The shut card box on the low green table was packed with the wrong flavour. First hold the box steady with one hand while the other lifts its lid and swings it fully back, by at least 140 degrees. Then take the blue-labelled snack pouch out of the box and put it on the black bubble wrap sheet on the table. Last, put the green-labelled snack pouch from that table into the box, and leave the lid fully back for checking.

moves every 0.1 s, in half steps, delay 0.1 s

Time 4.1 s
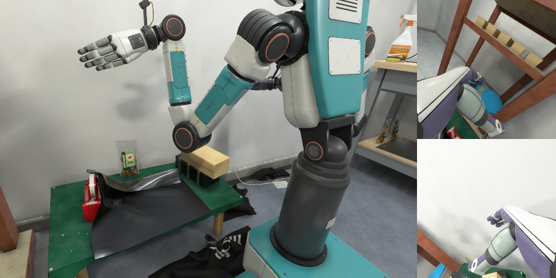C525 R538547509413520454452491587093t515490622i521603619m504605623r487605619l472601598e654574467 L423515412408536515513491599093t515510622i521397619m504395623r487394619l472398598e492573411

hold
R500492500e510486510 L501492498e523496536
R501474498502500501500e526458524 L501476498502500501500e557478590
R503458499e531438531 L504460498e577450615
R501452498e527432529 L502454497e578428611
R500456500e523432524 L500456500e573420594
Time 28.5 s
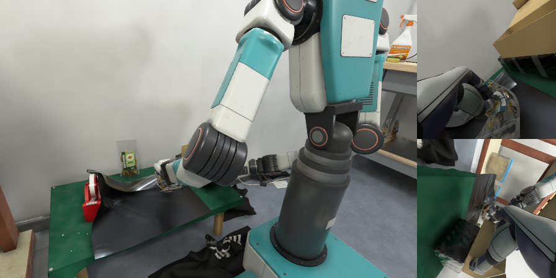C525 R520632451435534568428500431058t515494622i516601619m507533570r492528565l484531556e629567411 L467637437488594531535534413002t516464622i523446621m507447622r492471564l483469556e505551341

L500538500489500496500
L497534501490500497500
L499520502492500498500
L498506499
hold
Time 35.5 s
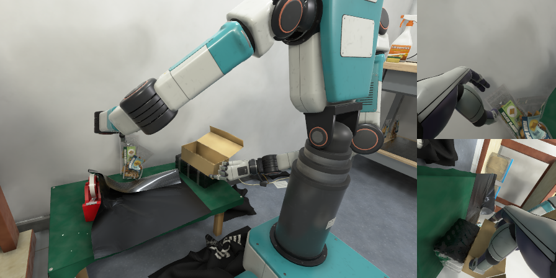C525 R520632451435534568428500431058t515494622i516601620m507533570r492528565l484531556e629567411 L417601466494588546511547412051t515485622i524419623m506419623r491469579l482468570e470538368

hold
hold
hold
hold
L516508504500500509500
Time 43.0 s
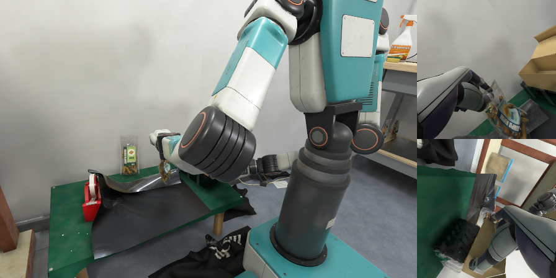C525 R520632451435534568428500431058t515494622i516601620m507533570r492528565l484531556e629567411 L463603440482586548531552420000t522451620i525436623m505465616r492471564l483469557e506540329

hold
hold
hold
Rt502515502i499492502
hold
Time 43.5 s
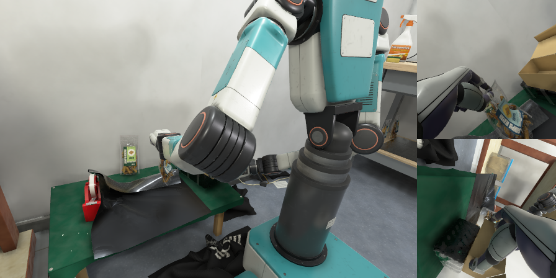C525 R520632451435534568428500431058t515494622i516601620m507533570r492528565l484531556e629567411 L463603440482586548531552420000t523449619i524434623m505462618r492471564l483469557e506540329

hold
hold
hold
Lm500501499
hold
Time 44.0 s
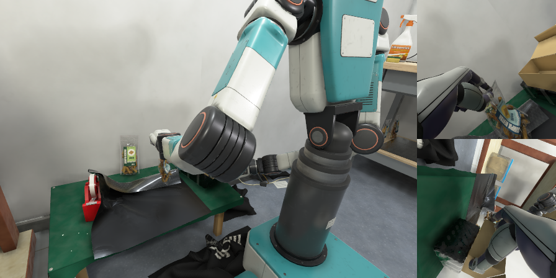C525 R520632451435534568428500431058t515494622i515601619m507533570r492528565l484531556e629567411 L463603440482586548531552420000t522450619i525435623m505461619r492471564l483469557e506540329

hold
hold
hold
hold
hold
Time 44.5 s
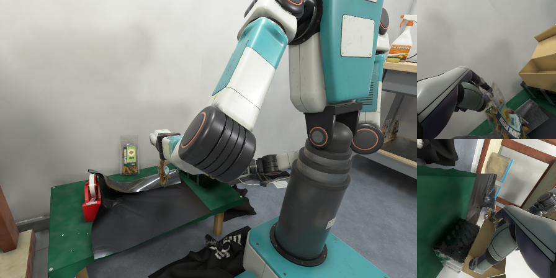C525 R520632451435534568428500431058t515494622i515601619m507533570r492528565l484531556e629567411 L463603440482586548531552420000t522449619i525434623m505464617r492471564l483469557e506540329

hold
Rt501515501
Lt496489494
hold
hold
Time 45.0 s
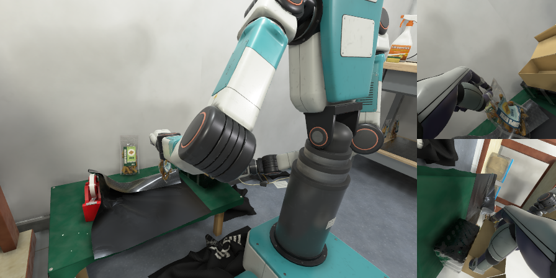C525 R520632451435534568428500431058t515494622i515601619m507533570r492528565l484531556e629567411 L463603440482586548531552420000t522447618i525433624m505461619r492471564l483469557e506540329

hold
Lm500497502
hold
Rt500514502i501491503
Lm500499501
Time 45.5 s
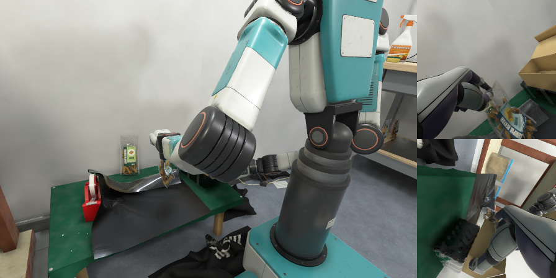C525 R520632451435534568428500431058t515494622i515601619m507533570r492528565l484531556e629567411 L463603440482586548531552420000t523448619i524434623m505463617r492471564l483469557e506540329

hold
hold
hold
hold
hold
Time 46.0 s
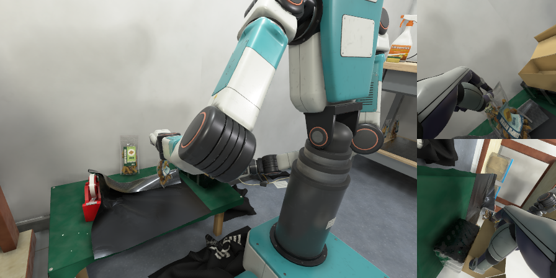C525 R520632451435534568428500431058t515494622i516601619m507533570r492528565l484531556e629567411 L463603440482586548531552420000t522450620i524437623m505462618r492471564l483469557e506540329

hold
hold
hold
L499506497500508500500
L496514495500518500500t496484491e519522511
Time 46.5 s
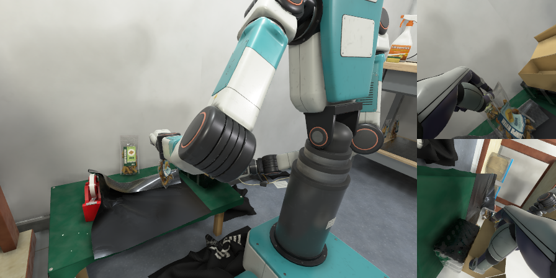C525 R520632451435534568428500431058t515494622i516601619m507533570r492528565l484531556e629567411 L463603440482586548530552420000t522452620i524438623m505460619r492471564l483469557e506540329

L493524496500526500500t496485492e522534522
L492530493500532500500e511534529
L492530493502534501500e494526531
L492530493502534501500e479520534
L492532493500534500500e470516536
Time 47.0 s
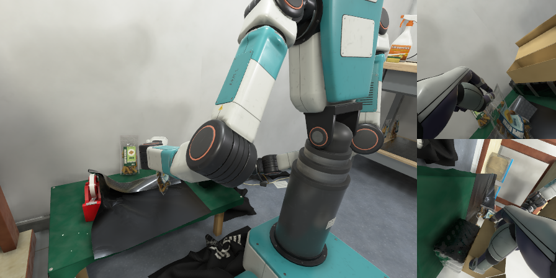C525 R520632451435534568428500431058t515494622i516601619m507533570r492528565l484531556e629567411 L462611438495585552506552415000t523452621i524437623m505459620r492471564l483469557e509548335

L494532490500534500500m499505497
L502534485501526498500
L508538477500516500500
L520536468497502501500
L529530461496492500500
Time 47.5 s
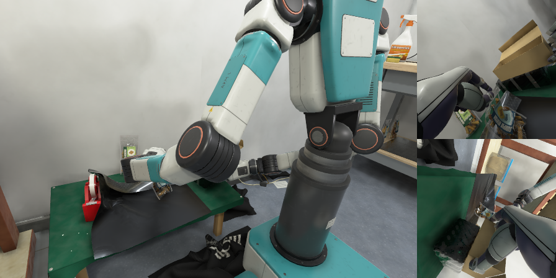C525 R520632451435534568428500431058t515494622i516601619m507533570r492528565l484531556e629567411 L463621434507585552487553416000t523450619i524434623m505462618r492471564l483469557e503552344

L534530457496486500500
L534530457494484499500
L534532460491482500500
L532536460488478500500
L531538462486478501500
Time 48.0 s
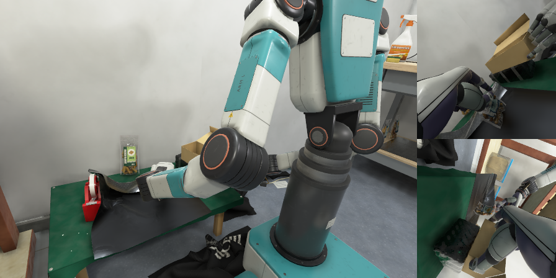C525 R520632451435534568428500431058t515494622i516601619m507533570r492528565l484531556e629567411 L472630422501588547500547412000t523449619i525434623m505462618r492471564l483469557e515551337

L527540465482478499500
L524540470479480497500
L521540475476480498500
L516536484477480496500e490488490
L510534490478482494500e468486491
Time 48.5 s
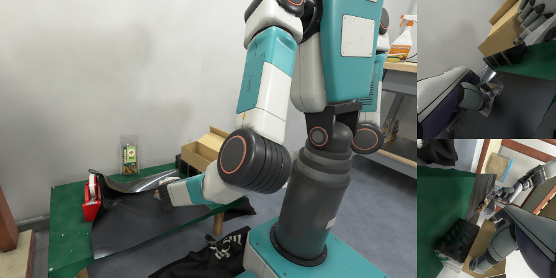C525 R520632451435534568428500431058t515494622i516601619m507533570r492528565l484531556e629567411 L478641413494596529519529406000t523449619i524437623m505464617r492471564l483469557e523549332

L506526494481486496500e453484494
L503516495488490498500t498491495e454482497
L502506497494496499500
hold
L500500500
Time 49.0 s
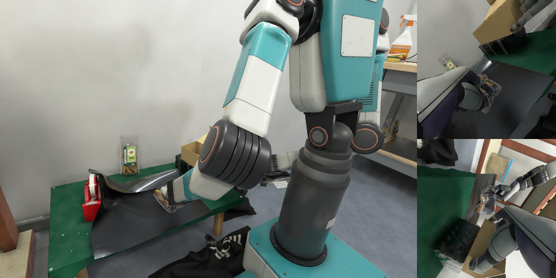C525 R520632451435534568428500431058t515494622i516601619m507533570r492528565l484531556e629567411 L479646411495598517529517406000t516446618i524440622m505463617r492471564l483469557e513545331

hold
hold
L500500500t501493496i497510498m501496502r500499500l500500502
Lt501509501i499501499m502486504r500499504l501501505
Lt500524503i499491500m503467506r500499506l500500509
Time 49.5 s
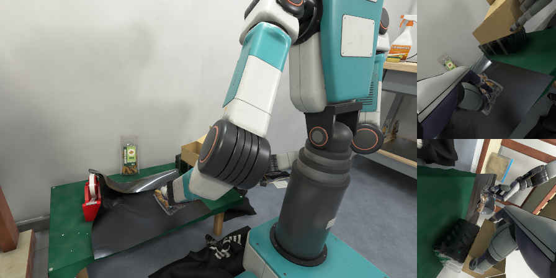C525 R520632451435534568428500431058t515494622i516601619m507533570r492528565l484531556e629567411 L479647411495598517529517406000t516448618i525436623m505462617r492471565l483469557e513545331

Rt501515501 Lt499530504i499489500m503466506r499498511l500498512
Lt497530504i499488500m502473504
Lt499515501i500494499m499487500r500499506
hold
Ll500500502
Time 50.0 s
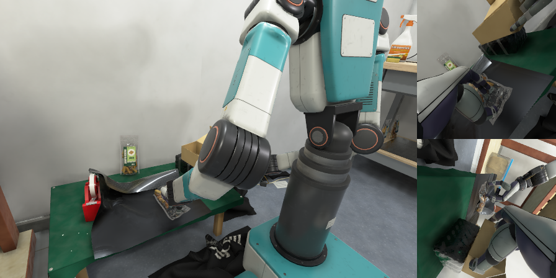C525 R520632451435534568428500431058t515494622i516601619m507533570r492528565l484531556e629567411 L479647411495598517529517406040t515480622i523424623m507426623r491469578l482468569e513545331

Ll500500501
hold
hold
hold
L499484502502500501500t500503500i500496500m500496500
L497466505503500502500t500506500i500494500m500493500
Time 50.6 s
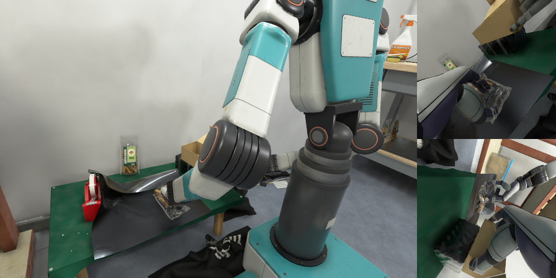C525 R520632451434534568428500430058t515494622i516601619m507533570r492528565l484531556e629567411 L479646411495598517529518406042t515481622i524424623m507424623r492469579l482468570e513545331

L496458507504500500500
L495454509506500501500i500497500
L490448510511502504500
L486444513516506504500
L482442515520508505500
